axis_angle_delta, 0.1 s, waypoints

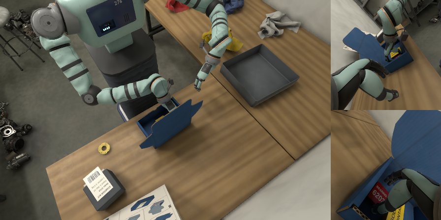R 453 42 872, 0 1 -100, 100 8 0, 64, tips 13 1 105, 18 78 106, 4 77 105. L 434 207 989, 1 0 -100, -40 92 -1, 44, tips 13 -11 105, 18 -68 105, 3 -68 105. Base. Camera 791 -159 1710, -41 19 -89, 53 84 -6

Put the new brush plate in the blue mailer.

right position: -0.2 -2.2 3.1; rotation: -0.98 -0.08 -0.20 0.1; gripper: 6.6; thumb: 0.1 -0.1 0.0; index: 0.0 0.1 0.0; middle: 0.0 0.1 0.0
left position: 0.0 0.0 0.0; rotation: 0.04 -0.63 -0.78 0.5; gripper: 4.4; thumb: 0.0 0.0 0.0; index: 0.0 0.0 0.0; middle: 0.0 0.0 0.0
base: 0.0 0.0 0.0
